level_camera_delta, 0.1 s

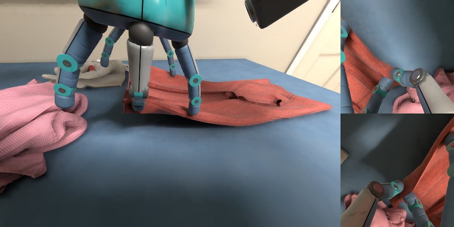R -67 75 271, -20 98 -3, 19 0 -98, 1, tips 0 2 121, 76 0 122, 0 16 121, -75 0 122. L -40 77 119, -20 98 -4, 19 -1 -98, 0, tips 0 -3 120, 75 0 121, 0 -16 121, -75 0 122. Base. Head 9 37. Camera 148, 0 61 80, 100 0 0

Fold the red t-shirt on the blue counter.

R483485497498500508499t500522481i500500500m500466475r500500500 L483484497498500508500t500480482i500500500m500532476r500500500 B500500500
